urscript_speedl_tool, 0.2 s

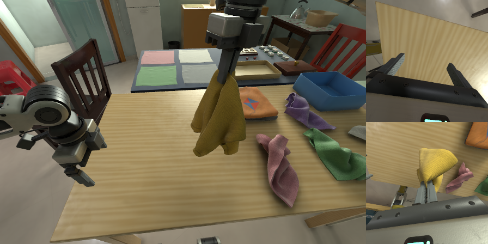R 98 175 320, -7 100 -5, 88 8 47, 4. L -249 382 211, 0 100 0, -9 0 100, 109. Base. Head -6 46. Camera 1233, 0 72 70, 100 0 0

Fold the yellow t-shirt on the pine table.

speedl(in_tool([0.032, 0.091, -0.049, -0.21, 0.02, -0.38]), a=5) # right
rq_move(255) # right
speedl(in_tool([0.000, 0.000, 0.000, 0.00, 0.00, 0.00]), a=5) # left
rq_move(3) # left
set_base([0.000, 0.000, 0.00])
set_head([0.00, 0.00])
